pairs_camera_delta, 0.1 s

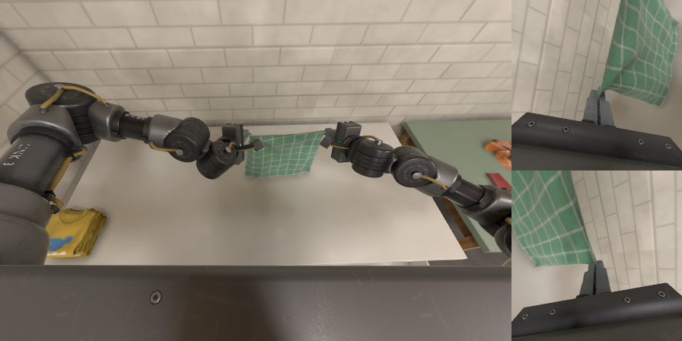R 246 -128 639, -16 -48 86, -1 -87 -49, 2. L -36 -122 634, 29 -47 84, 1 87 49, 2. Base. Head 0 57. Camera 1572, 0 -54 -84

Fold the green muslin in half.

R: position x=-2 y=+27 z=+9 rotation rx=-1.5 ry=+0.0 rz=+0.0 grip=-2 | L: position x=-2 y=+26 z=+10 rotation rx=-2.0 ry=+0.0 rz=+0.0 grip=-2 | base forward=+0 left=+0 turn_left=+0.0
